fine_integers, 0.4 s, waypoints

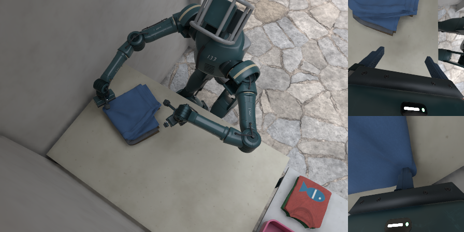R 665 -167 53, 15 7 -99, 99 5 16, 0. L 405 166 208, 3 -33 -95, -100 -6 -1, 110. Base. Camera 650 626 1498, -18 -34 -92, -84 54 -4
66490,-16708,5335,21078,22262,2374,0,40489,16591,20843,21064,-19916,3641,10994,0,0,0

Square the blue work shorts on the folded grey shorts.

66456,-16771,4572,21084,22271,2324,0,40528,16582,20833,21064,-19913,3634,10994,3,-13,0
